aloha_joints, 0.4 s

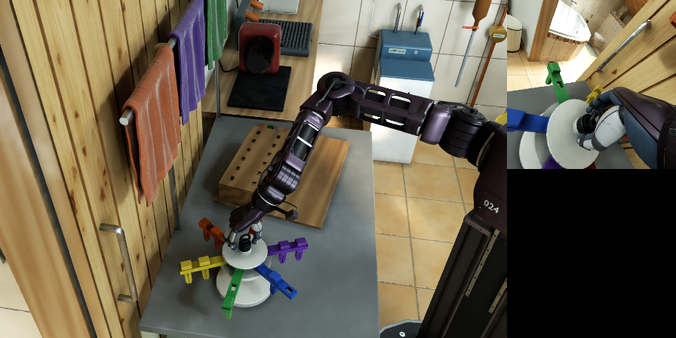R joints 104 73 -125 97 56 -47 65, 513 -410 158, -1 0 -100, 93 -38 -1, 37, tips 12 15 104, 20 64 105, 5 64 105, -9 34 56, -18 34 49. Torso joints 751. Base. Camera 1052 212 1093, -51 -57 -65, -75 66 2
[1.819, 1.266, -2.184, 1.693, 0.972, -0.817, 1.136, 0.45, 0.012, 0.015, 0.104, 0.020, 0.064, 0.105, 0.005, 0.064, 0.105, -0.009, 0.034, 0.056, -0.018, 0.034, 0.049, 0.751, 0.000, 0.000, 0.000]

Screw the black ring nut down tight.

[1.729, 1.306, -2.082, 1.482, 1.752, -0.583, -0.173, 0.45, 0.012, 0.015, 0.104, 0.020, 0.063, 0.105, 0.005, 0.065, 0.105, -0.009, 0.033, 0.056, -0.018, 0.033, 0.050, 0.751, 0.000, 0.000, 0.000]
